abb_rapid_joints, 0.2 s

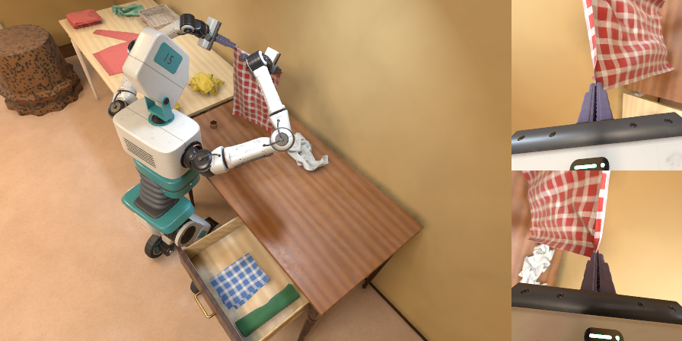R joints 117 48 -68 99 -102 91 -37, 560 -221 1272, 79 11 -60, 61 -8 79, 2. L joints 117 28 -71 86 -101 81 -41, 596 61 1272, 74 -31 -60, -61 7 -79, 2. Torso joints 307. Base. Camera -546 -871 2118, 53 35 -77, 59 -81 3
T_ROB_R: MoveAbsJ [117.5,47.5,-67.5,99.3,-102.0,91.1,-37.3], vmax, fine, tool0;
T_ROB_R: g_MoveTo 1.8;
T_ROB_L: MoveAbsJ [116.6,28.0,-70.7,86.2,-101.3,80.8,-41.3], vmax, fine, tool0;
T_ROB_L: g_MoveTo 2.3;
Set_torso [306.8];
Set_base [0.0,0.0,0.0];

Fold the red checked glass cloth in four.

T_ROB_R: MoveAbsJ [117.4,47.8,-67.4,99.6,-101.9,91.1,-37.3], vmax, fine, tool0;
T_ROB_R: g_MoveTo 0.0;
T_ROB_L: MoveAbsJ [116.6,27.8,-70.8,86.2,-101.5,80.8,-41.1], vmax, fine, tool0;
T_ROB_L: g_MoveTo 4.8;
Set_base [0.0,0.0,-5.8];
